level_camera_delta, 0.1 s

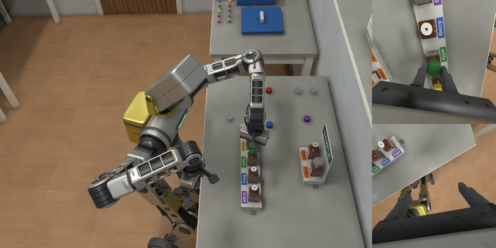R -58 1144 674, 0 100 0, -38 0 -93, 110. L 188 1325 964, 0 100 0, -89 0 46, 31. Base. Camera 1469, -6 76 64, 100 8 0

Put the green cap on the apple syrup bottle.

R500500500 L501504503500500500490
